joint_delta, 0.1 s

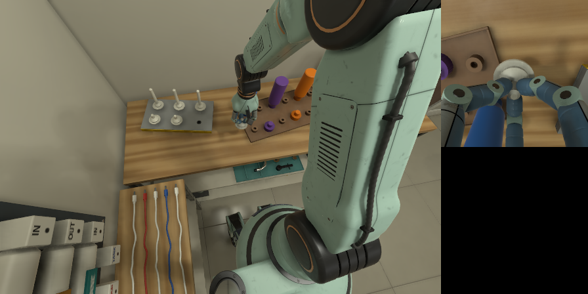R joints -2 22 118 -1 33 -49, 409 9 911, -1 -1 -100, 62 78 -1, 6, tips 0 -11 145, 9 6 146, -10 6 145. Torso joints 278. Base. Head -14 64. Camera 32 195 1507, 42 -11 -90, -25 -97 0

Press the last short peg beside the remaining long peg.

R444534441497524582519t500525483i470481473m530482474 B500500500
